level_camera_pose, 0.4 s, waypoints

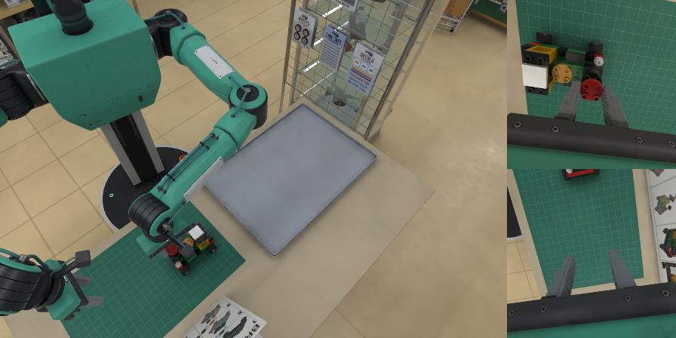R -353 750 164, 20 97 17, 68 -1 -74, 46. L -214 841 296, 0 100 0, -74 0 -67, 31. Base. Camera 963, 1 84 55, 100 -1 0
R412687291520597517568499426046 L447710324500600500426500433031 B500500500

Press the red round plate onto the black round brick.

L447713324500600500426500433001
